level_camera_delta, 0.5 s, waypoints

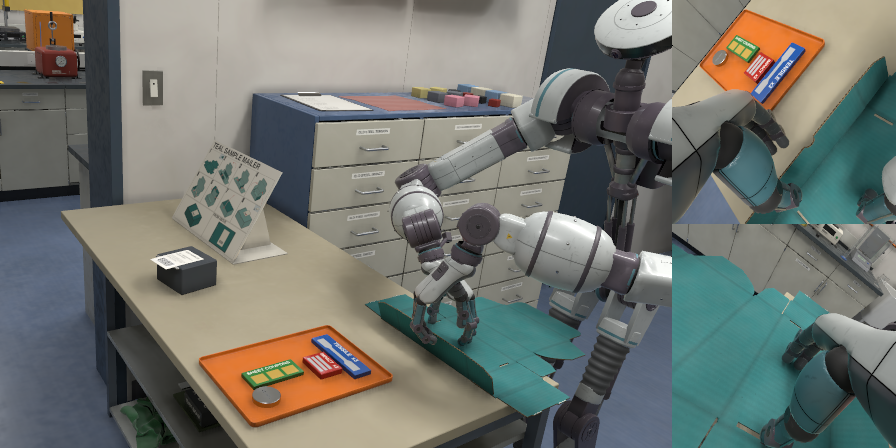R 348 737 1395, 0 100 -1, 61 -1 -79, 90, tips 21 3 153, 30 113 154, 6 114 154. L 300 657 1243, 34 93 9, 91 -36 23, 55, tips 21 -21 153, 30 -96 155, 6 -96 155. Base. Camera 759, 3 33 94, 100 -9 0

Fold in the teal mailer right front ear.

R500511501500500499499t500503500i500501500m499503501 L516479444495474512499t500500500i500500500 B500500500
